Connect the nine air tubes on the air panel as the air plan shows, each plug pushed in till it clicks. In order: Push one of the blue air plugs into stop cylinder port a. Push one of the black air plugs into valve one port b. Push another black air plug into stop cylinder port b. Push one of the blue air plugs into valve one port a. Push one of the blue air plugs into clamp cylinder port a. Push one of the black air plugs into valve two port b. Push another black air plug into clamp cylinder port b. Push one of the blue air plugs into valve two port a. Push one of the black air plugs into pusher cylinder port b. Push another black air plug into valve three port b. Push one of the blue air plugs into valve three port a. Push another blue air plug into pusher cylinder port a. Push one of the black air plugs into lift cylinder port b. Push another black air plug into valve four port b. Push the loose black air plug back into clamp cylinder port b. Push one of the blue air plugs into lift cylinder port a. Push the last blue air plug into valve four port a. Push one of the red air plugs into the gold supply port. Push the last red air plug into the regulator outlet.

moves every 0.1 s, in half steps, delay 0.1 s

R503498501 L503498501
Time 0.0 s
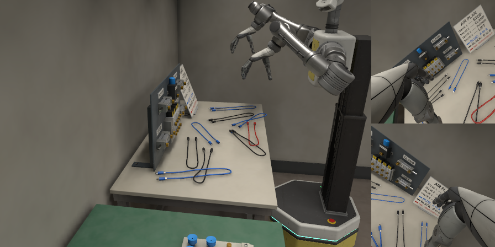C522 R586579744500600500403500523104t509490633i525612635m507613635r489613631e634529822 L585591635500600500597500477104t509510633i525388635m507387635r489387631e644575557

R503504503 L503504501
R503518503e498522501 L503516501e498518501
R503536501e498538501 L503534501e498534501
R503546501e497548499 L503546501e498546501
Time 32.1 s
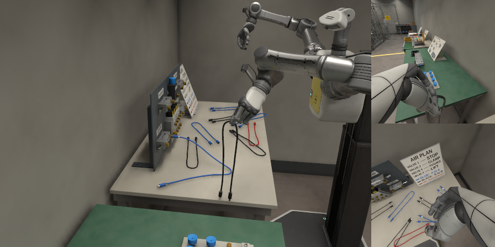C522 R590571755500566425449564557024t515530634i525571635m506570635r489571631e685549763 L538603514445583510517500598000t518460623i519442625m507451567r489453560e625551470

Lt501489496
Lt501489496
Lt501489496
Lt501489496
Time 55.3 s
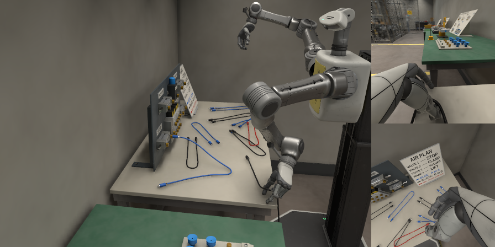C522 R590571755499566425449564557024t515530634i525571635m506570635r489571631e685549763 L577683522444583498496500600028t515473633i516406635m507453575r489457570e563583514

L497510531t495531497i500500501
L498498529i500506500
L503478520t498513498i500504500
L507452508
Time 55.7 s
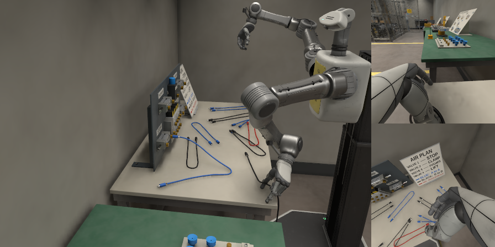C522 R589571755500566425449564557024t515530634i525571635m506570635r489571631e685549763 L577682528444583498496499600059t510504630i516403635m507453581r489457571e561583518

L511436502
L513436499e501444497
L509442501e484436543
L505456502t500499500e459430632
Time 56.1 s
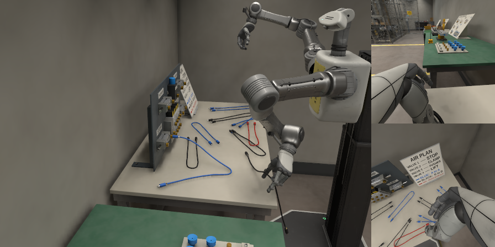C522 R590571755499566425449564557024t515530634i525571635m506570635r489571631e685549763 L579670529444583498496499600060t510505630i516404635m507453581r489457571e561572520

L502474499e463448637
Lt500498500e482472576
L500498496
hold
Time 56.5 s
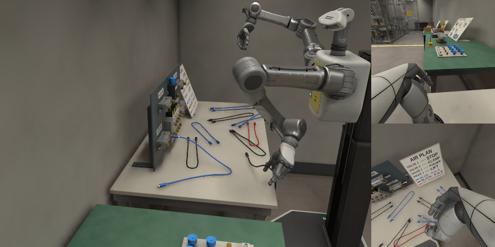C522 R589572755500566425449565557024t515530634i525571635m506570635r489571631e685549763 L579665529444583498496500600059t510504631i516404635m507453581r489457571e556565537

Lt500499500
Lt500499501
Lt500498501
hold
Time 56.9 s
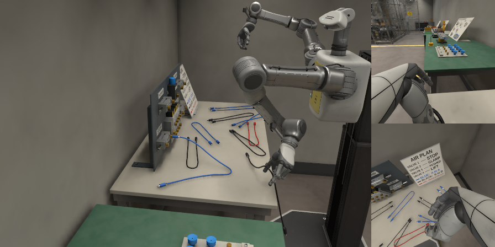C522 R590571755499566425449564557024t515530634i525571635m506570635r489571631e685549763 L579666529444583498496500600057t510502631i516404635m507453581r489457571e556565538

hold
Lt500499500
Lt500499500
Lt500499500
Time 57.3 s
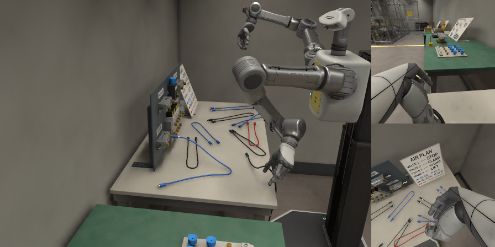C522 R590571755499566425449564557024t515530634i525571635m506570635r489571631e685549763 L579666529444583498496500600056t510501632i516404635m507453581r489457571e556565537

Lt500498500
hold
hold
Lt500499501
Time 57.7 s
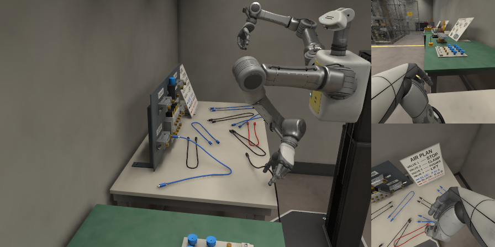C522 R590571755499566425449564557024t515530634i525571635m506570635r489571631e685549763 L579666529444583498496500600054t511499632i516404635m507453581r489457571e556565538

Lt500498501
hold
Lt500498500
hold
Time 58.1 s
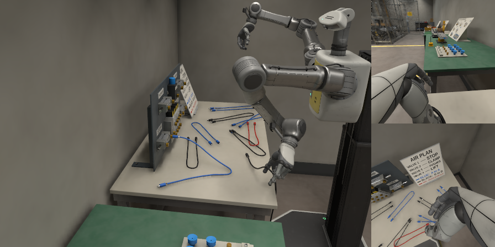C522 R590571755500566425449564557024t515530634i525571635m506570635r489571631e685549763 L579666529444583498496500600052t511497633i516404635m507453581r489457571e556565538

Lt500498500
hold
Lt500498500
hold
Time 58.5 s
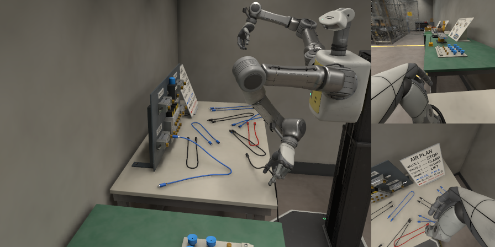C522 R590571755500566425449564557024t515530634i525571635m506570635r489571631e685549763 L579666529444583498496500600050t511495633i516404635m507453581r489457571e556565538

Lt500498500
hold
hold
Lt500499501
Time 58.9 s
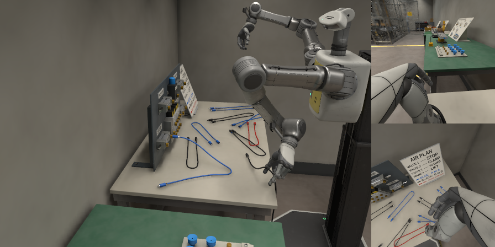C522 R590571755499566425449564557024t515530634i525571635m506570635r489571631e685549763 L579666529444583498496500600048t512493633i516404635m507453581r489457571e556565537

hold
hold
hold
hold
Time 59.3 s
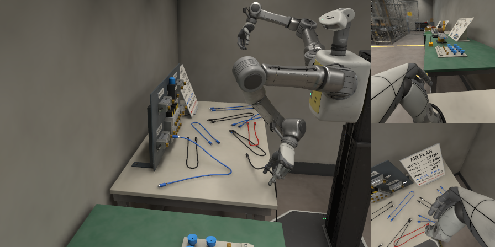C522 R590571755500566425449564557024t515530634i525571635m506570635r489571631e685549763 L579666529444583498496500600047t512492634i516404635m507453581r489457571e556565537

Lt500501500
hold
hold
Lt500501500
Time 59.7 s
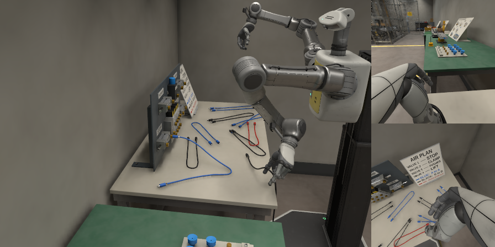C522 R590571755499566425449564557024t515530634i525571635m506570635r489571631e685549763 L579666529444583498496500600048t512493634i516404635m507453581r489457571e556565537

Lt500501500
Lt500501500
Lt500501500
Lt500501500
